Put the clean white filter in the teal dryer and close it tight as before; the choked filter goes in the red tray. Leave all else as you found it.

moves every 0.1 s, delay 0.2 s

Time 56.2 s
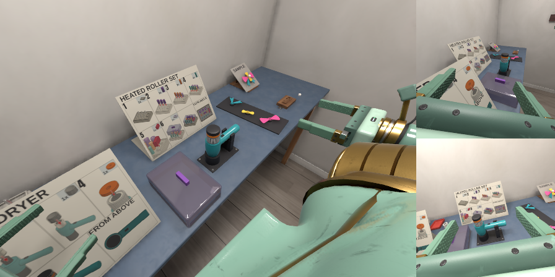C545 R562568340430515570571501570110e585605247 L435586278533514593591522465110e430611164

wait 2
R498499502500500502500
R494498506499500504500
R490497511497500506500e501502509
R486496514497499509500e501503512
R483494516496499512500e499505515
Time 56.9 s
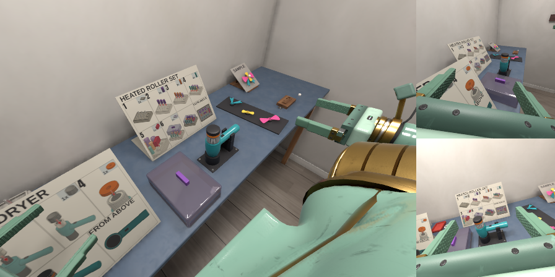C545 R559568342429513570571506570110e585606249 L435586278533514593591522465110e430611164

R478492519495498514500e499506519
R473490521494498516500e498506523
R468488522493497518500e497506525
R463484522492495519500e497505528
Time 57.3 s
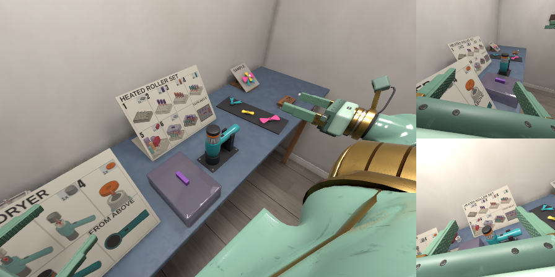C545 R550564351426503567565527571110e585608258 L435586278533514593591522465110e430611164

R459481521491494521500e496504531
R454479518489493522500e495503533
R448481513485489522500e493502536
R437492506477481519500e489500542
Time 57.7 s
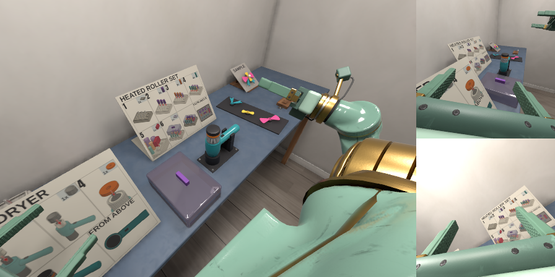C545 R531556360421488560546555570110e583610272 L435586278533514593591522465110e430611164

R427506499467474512500e484498548
R422515491459472504500e482494552
R426521484456474496500e483489553
R434524479455478489500e484484552
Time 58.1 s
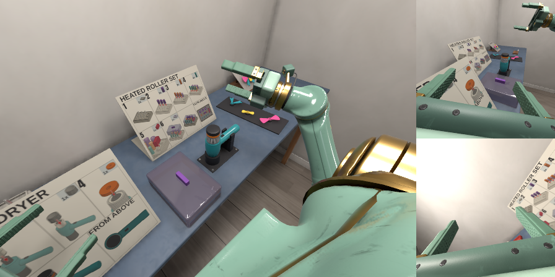C545 R500558359406495534511589544110e576609293 L435586278533514593591522465110e430611164

R443528478454484483500e485478551
R456532480455491476500e487473547
R469535483458499470500e489469544
R483537489461507467500e492466541
